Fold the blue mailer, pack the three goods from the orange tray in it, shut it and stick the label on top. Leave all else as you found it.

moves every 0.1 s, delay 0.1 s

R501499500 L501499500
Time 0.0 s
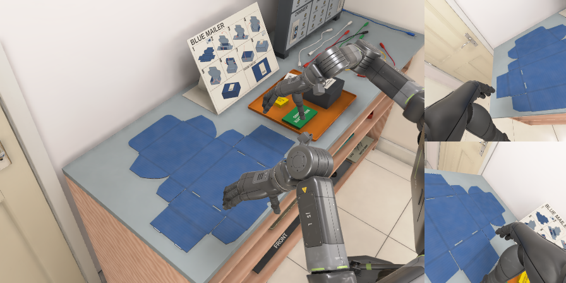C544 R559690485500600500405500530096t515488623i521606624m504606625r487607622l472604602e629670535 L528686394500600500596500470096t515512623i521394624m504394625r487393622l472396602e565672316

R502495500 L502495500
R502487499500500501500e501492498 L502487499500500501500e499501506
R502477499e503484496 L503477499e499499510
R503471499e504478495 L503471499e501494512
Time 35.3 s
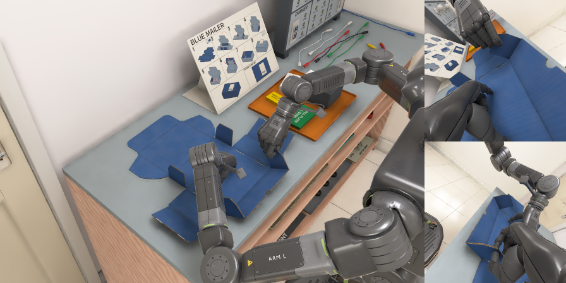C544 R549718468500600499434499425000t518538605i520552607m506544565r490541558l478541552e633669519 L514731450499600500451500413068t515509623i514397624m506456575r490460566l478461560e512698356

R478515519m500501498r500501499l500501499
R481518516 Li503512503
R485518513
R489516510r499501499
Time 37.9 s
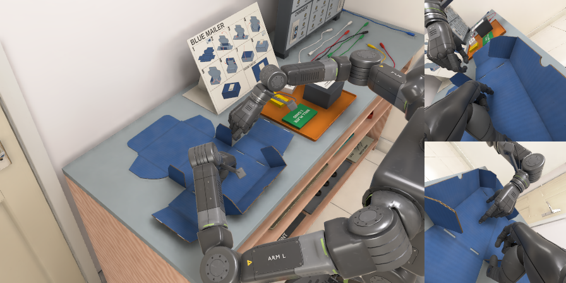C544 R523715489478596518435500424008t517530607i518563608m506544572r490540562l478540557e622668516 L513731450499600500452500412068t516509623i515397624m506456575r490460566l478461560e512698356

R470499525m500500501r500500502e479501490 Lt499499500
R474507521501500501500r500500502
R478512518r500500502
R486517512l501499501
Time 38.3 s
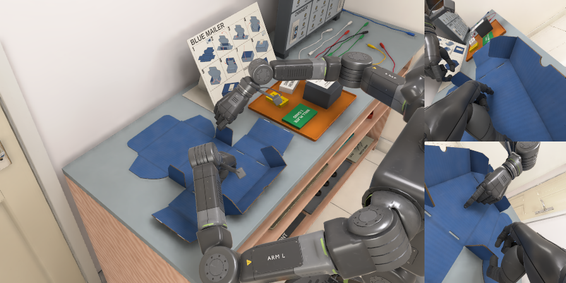C544 R511716499474594522435500424008t517530607i518563608m506544574r490540565l478540559e613669511 L513731450499600500452500412068t516509623i516396624m506456575r490460566l478461560e512698356

R492519507
R497513502
hold
Li502512503
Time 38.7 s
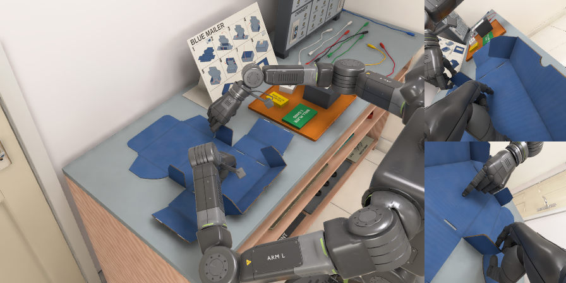C544 R508722502474594522435500424008t517530607i518563608m506544574r490540566l479539559e611673510 L513731450499600500452500412068t516509623i516397624m506456575r490460566l478461560e512698356

R501499500 Lt498498500
hold
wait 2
R501499499
hold
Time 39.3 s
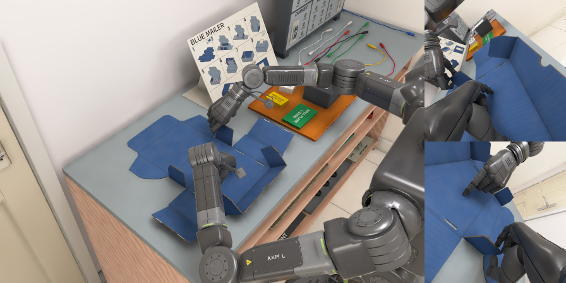C544 R508722502474594522435500424008t517530607i518563608m506544574r490540566l479539559e611673510 L513731450499600500452500412068t516509623i515396624m506456575r490460566l478461560e512698356

hold
Lt498498500
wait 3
Rt500505500i500495500
hold
Ri501495500
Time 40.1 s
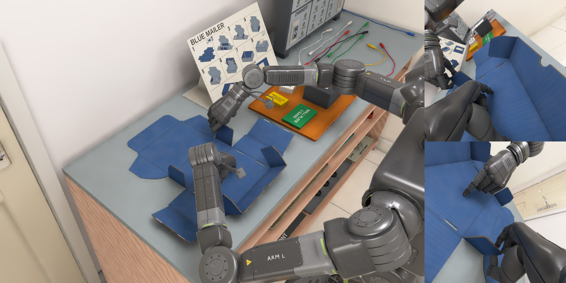C544 R508722502474594522435500424003t517534607i518560608m506544574r490540566l479539559e611673510 L513731450499600500452500412068t516509623i515396624m506456575r490460566l478461560e512698356

Ri501495500
Rt501501500i501495500
Rt500502500i500495500
Rt500503500i500495500
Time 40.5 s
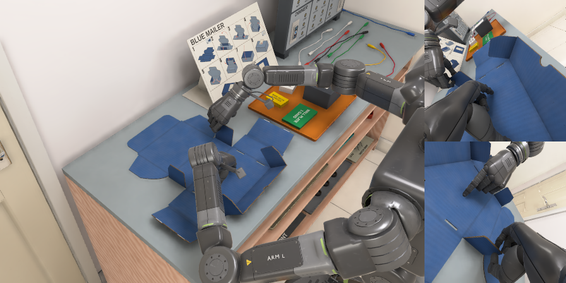C544 R508722502474594522435500424000t517536607i519554608m506544574r490540566l479539559e611673510 L513731450499600500452500412068t516509623i515396624m506456575r490460566l478461560e512698356

Rt500499499i500499499
R502498498t501502497i501497497m500500499r500501499l500500499
R505495494t501506496i501494496m500500497r500500497l500500497 Li501513503
R509491491l501500497
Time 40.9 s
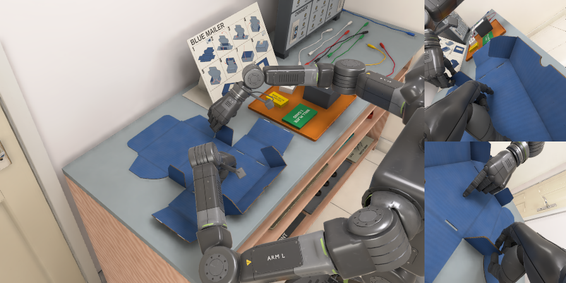C544 R509721501474594522435500424000t518536606i519552607m507544573r490540565l479539558e612672510 L513731450499600500452500412068t516509623i515396624m506456575r490460566l478461560e512698356

R513488488i501495497m500500497r500500497
R517489485t501507496i501494496m500500497r500500497l501501498
R521490483t502508495i502492494m500500497l501500498
R523492481t502509495i502491494m500500497r500500497l500500498e519492510
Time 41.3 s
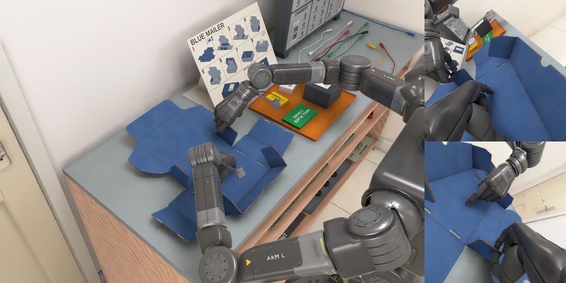C544 R515717496474594522435500424000t517537606i519552607m507544569r490540561l479540555e618670514 L513731450499600500451500413068t515509623i516396624m506456575r490460566l478461560e512698356

R524496480t502510494i502490493m500500497l500500498e519493509
R524501480t502512494i503489493m500500497r500501497l500500498e518497507
R523506481i502489493m500500497l500501498e517501506
R522510482r500501498e516503505
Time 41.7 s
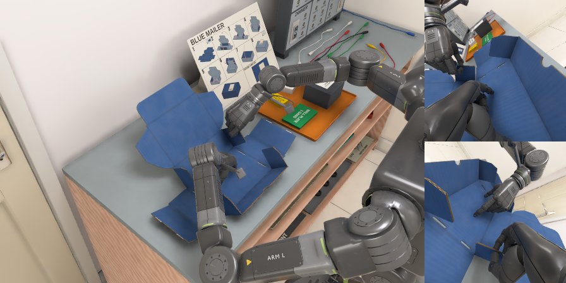C544 R524717488473594523435500424000t517537606i519552607m507544565r490540558l479540553e625669517 L514731450499600500451500413068t515509623i517396624m506456575r490460566l478461560e512697356

R520514484m500501498r500501499l500501499e514505504
R517516487e512505503 Lt500498501
R514516490
R510514493r499501499l500501499 L499503497i500512503
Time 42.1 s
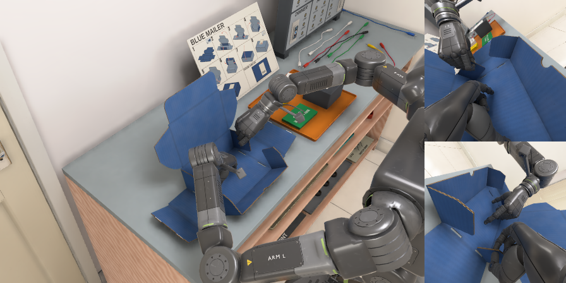C544 R531722483473594522435500424000t517538606i520552607m507545563r490541557l478541552e630670518 L514731450499600500451500413067t514509623i516397624m506456575r490460566l478461560e512698356

L498482498t501498500
R502505499 L497460497497499502500t501499500i500512503
L498445495501499501500t500504500i499499500
R501503501 L497449488505500501500t500505500i499489498
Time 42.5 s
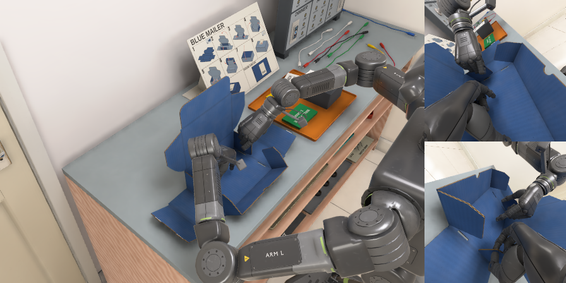C544 R532723482473594522435500424000t518538606i520552607m507545563r490542556l478542551e631671518 L513718449498600498452498412062t515509623i516407627m506456575r490460566l478461560e509692357

L494462478511502500500i499488497
L491477469517503500500
L490492465519503500500i500496499
L492500464519503502500
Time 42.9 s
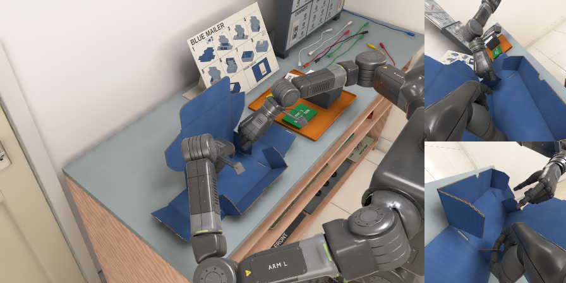C544 R532723482474594522435500424000t518538606i520552607m507545563r490542556l478542551e630671518 L510707438498598519449515415071t515512623i515395624m506456575r490460566l478461560e510692340

L495506465519502503500
L498511465520501504500
L501515466519500504500
L502517467519499505500
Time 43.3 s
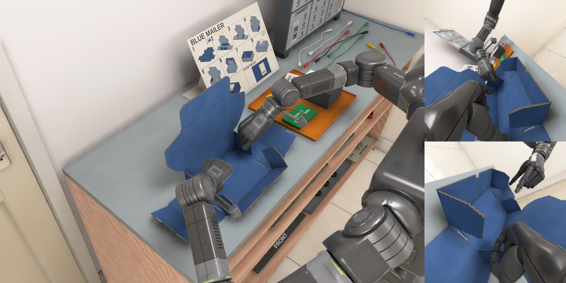C544 R532723482474594522435500424000t518538606i520552607m507545563r490542556l478542551e630671518 L508711425493589546446535423071t515512623i515396624m506456575r490460566l478461560e520695316

L503517469518499505500e532493450
L503517472515498505500e529492459
L502511483509499503500e518496477
hold
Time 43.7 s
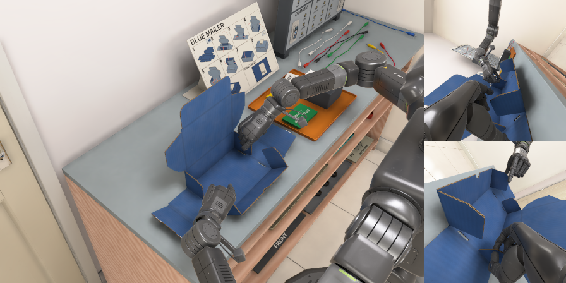C544 R532724481474594522435500424000t518538606i520552607m507545563r490542556l478542551e630671518 L509716415486577563445547431071t515512623i515396624m506456575r490460566l478461560e531692300

hold
hold
hold
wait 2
L500500501
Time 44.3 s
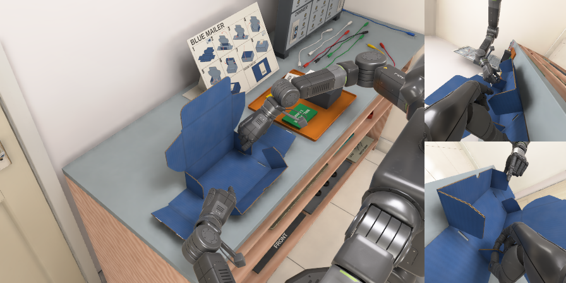C544 R532723481474594522435500424000t518538606i520552607m507545563r490542556l478542551e630671518 L509717415487576563445547431071t515512623i515396624m506456575r490460566l478461560e532693300

hold
L500500501
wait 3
Lt507496501i501495498m500500501
Lt537474501i503489495m499499517r500501508l500500501
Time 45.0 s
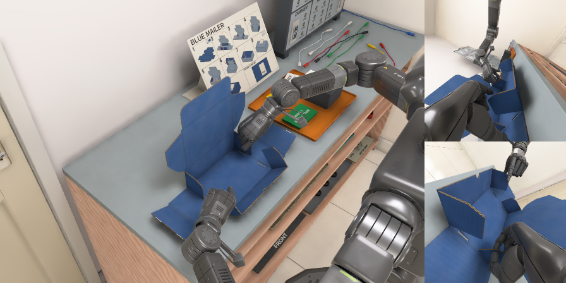C544 R532723481474594522435500424000t518538606i520552607m507545563r490542556l478542551e630671518 L508717415487576563445547431070t516511624i515396624m506456575r490460566l478461560e531693300

Lt557444487i507473485m497466547r498488538l499499519
Lt549419467i509466477m498413540r494443553l491473542
Lt510414453i508472478m499397506r493400523l484435535
Lt482438463i505482483m501427479r495411492l483423506
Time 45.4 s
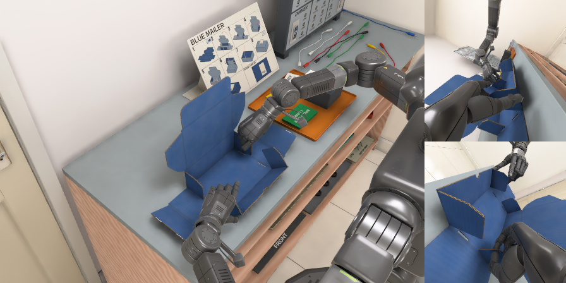C544 R532723481474594522435500424000t518538606i520552607m507545563r490542556l478542551e630671518 L508717415487576563445547431043t579428594i524365606m503377623r485404622l471433603e531693300

Lt477468481i502493492m501471480l489449487
Lt489491495i501496495r499488489
Lt494497500i501498497m500497497r499496495l499492493
Li501499499l500494494
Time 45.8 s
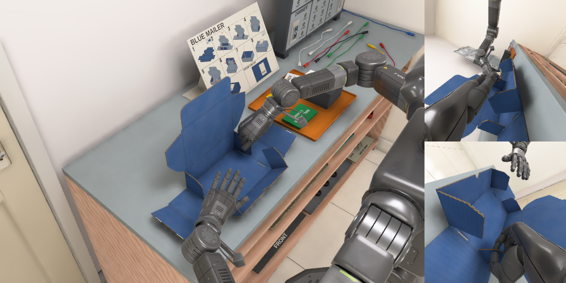C544 R532723481474594522435500424000t518538606i520552607m507545563r490542556l478542551e630671518 L508717415487576563445547431031t557397575i527357597m504347603r482357599l460381589e531693300

hold
Lt499499499l500500499
L501501501t501500499l500501501
L501512500l499498497
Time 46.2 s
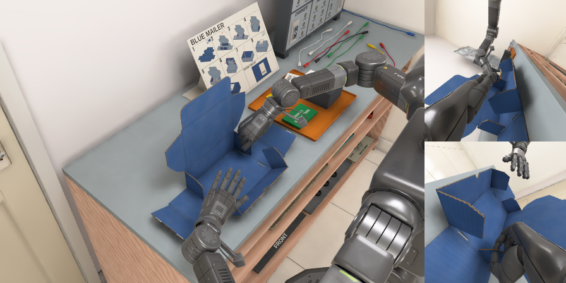C544 R532723481474594522435500424000t518538606i520552607m507545563r490542556l478542551e630671518 L508717415487576563445547431030t556396575i527357597m504346602r482355597l461380589e531693300

L500523500500502500500t500500499
L496523503497504497500
L492516508494506493500
L488509512491508490500
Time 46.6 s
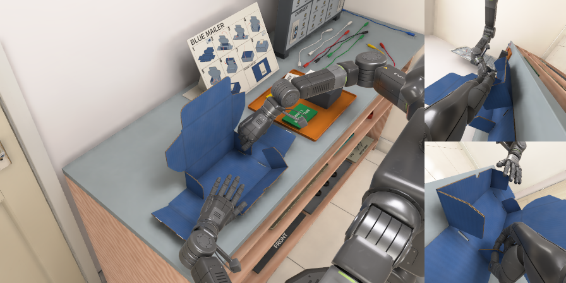C544 R532723481474594522435500424000t518538606i520552607m507545563r490542556l478542551e630671518 L507726416493579561444547432030t555396574i527357597m504346602r482355597l461379588e531699305

L487505513490508488500
L488504513489508488500t502501500
L489505512489508488500t502501501
L489507511490508489500t502501502
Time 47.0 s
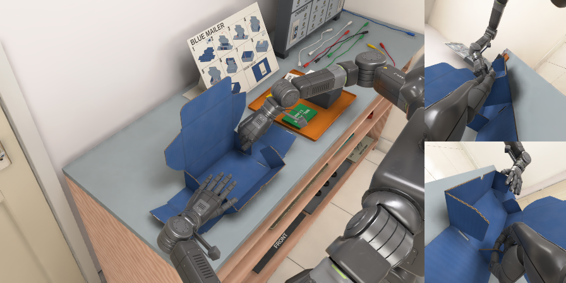C544 R532724482474594522435500424000t518538606i520552607m507545563r490542556l478542551e630671518 L503728420515586548444548432030t558396572i527357597m504346602r482355597l461379588e522702320

L490509511490508489500
L492511511491507490500t496500503
L495511511491506492500t494500503
L498511510492505493500t495500504
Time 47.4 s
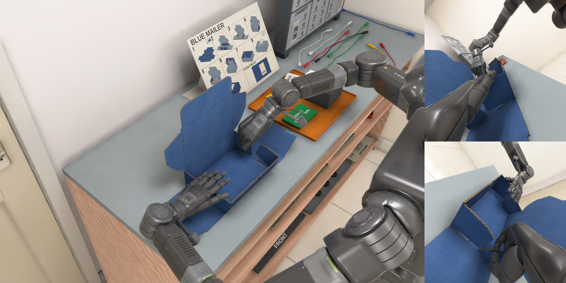C544 R532724482474594522435500424000t518538606i520552607m507545563r490542556l478542551e630671518 L500731424533588535444548433028t556395572i527357597m504346602r482355597l460379588e517702335

L500510509493505494500
L501509506t499502504
Lt499502504
Lt499502504l496500499
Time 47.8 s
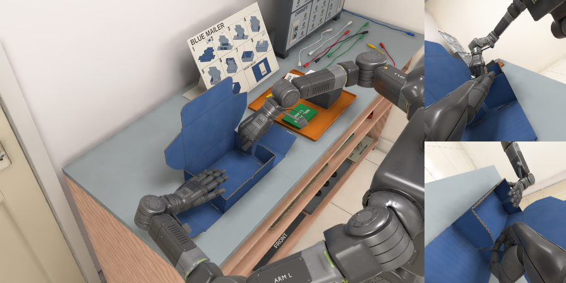C544 R532724482474594522435500424000t518538606i520552607m507545563r490542556l478542551e630671518 L500731427539587530443548434029t554395573i527357597m504346602r482355597l463377586e515702342

hold
Lt500502504l496500498
Rt501506497i501494496 Ll495500498
R500500500t501500500i500499500 L499510499t501503504l495500498
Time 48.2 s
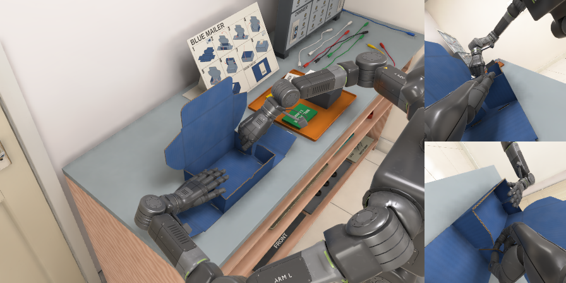C544 R532724482474594522435500424000t518538606i520552607m507545563r490542556l478542551e630671518 L500731427539587530443548434029t554395574i527357597m504346602r482355597l462377585e515702342

R500498500t500499500i500501500 Lt499502504l495501498
R500497500t500498500i500502500 Lt501503504l496501498
R499497501t500498500i500503500 L500510500t502503504
R499496501t500497500i500503500 Ll499500499
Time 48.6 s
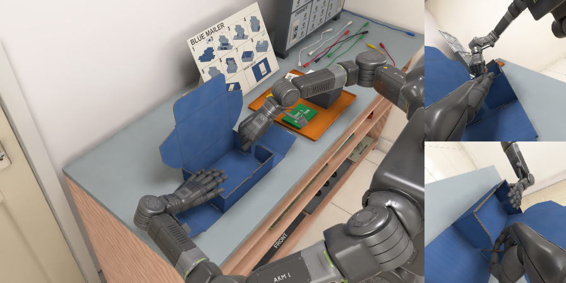C544 R532723482474594522435500424000t518536606i520553607m507545563r490542556l478542551e630671518 L499732427539587529443548433028t552395574i527357597m504346602r482355597l458377583e515702342

R501485501t500494500i499509500m500499504r500500503l500499503 Lt504504504
R504465502500500499500t500496500m500499506r500499504 Ll500501501
R512458510500501497500t500498500i499505500m500500506r501497505l501498506 Ll501501502
R524467522500501493500m499500506r500499505l501499503 Lt504504504l501501503
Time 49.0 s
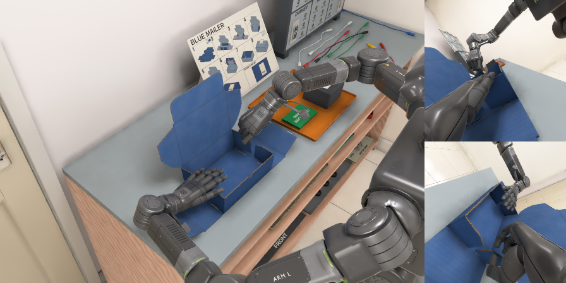C544 R533714483475594522435501424007t518531606i519562607m507544568r490541559l478541554e631668519 L499732427540587529444548433029t554395574i527357597m504346602r482355597l458376581e515702343

R534482532500502490500m499500505r500500504l500500503e524484506 Ll501501503
R538490536501502489500r500501503l500500502e526486505 Lt504504504l501502504
R539493537501502489500m500500502r500500502e527490504 Lt504504504l501503504
R539494538501502488500r500500502l501500501e526492503 Lt504504503l501504504
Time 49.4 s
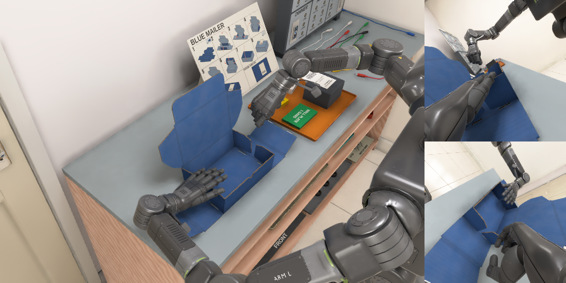C544 R549707498490597524434511426007t518531606i518562608m506544573r490540565l478540558e643660522 L499731427540587529444548433030t556396575i527357597m504346602r482355597l460376583e515701343

R538494537500502488500l501500501e523493502 Lt504504503l500502502
R538494537501502488500e521493501 Lt503504503l500500501
R538494537501502488500l500499501e520494500 Lt503504504l499499500
R538494537501502489500e518493500 Ll499501502
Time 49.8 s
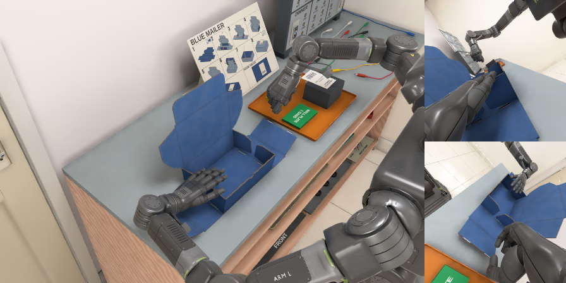C544 R566705514507597525435523428007t518531606i518562608m506544574r490540566l479539559e652658522 L499731427540587529444548433031t558397574i527357597m504346602r482355597l460375582e515701343

R538494536501502489500 Ll500504504
R538495536501502488500 Ll500505506
R529494529501502490500
R514498514 Lt501503505l499504504
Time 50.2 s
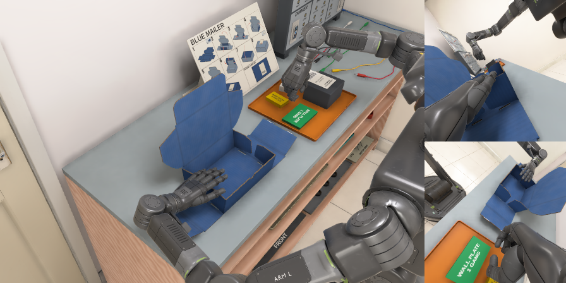C544 R581703528521594525437533430007t518531606i518562608m506544574r490540566l478539560e659656522 L500731427540587529444548433031t558397574i527357597m504346602r482355597l461377585e515702343

R503499503 Lt500503505l499503504
Lt500503505
Lt498502505l499502502
Ll498504504
